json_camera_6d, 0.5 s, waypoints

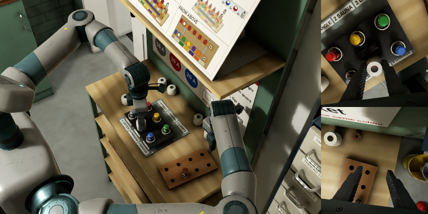R 205 170 1301, 8 60 80, 55 64 -54, 56. L -76 59 1424, 1 64 77, 15 76 -64, 36. Base. Camera 1202, -1 -64 -77
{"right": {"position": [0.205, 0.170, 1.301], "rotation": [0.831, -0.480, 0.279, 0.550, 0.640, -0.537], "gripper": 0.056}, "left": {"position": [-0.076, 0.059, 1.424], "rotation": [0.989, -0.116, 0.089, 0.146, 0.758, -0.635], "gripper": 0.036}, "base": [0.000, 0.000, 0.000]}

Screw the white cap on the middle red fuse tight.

{"right": {"position": [0.204, 0.169, 1.302], "rotation": [0.831, -0.481, 0.279, 0.550, 0.639, -0.538], "gripper": 0.056}, "left": {"position": [-0.075, 0.059, 1.425], "rotation": [0.996, 0.060, -0.067, -0.089, 0.765, -0.638], "gripper": 0.026}, "base": [0.000, 0.000, 0.000]}
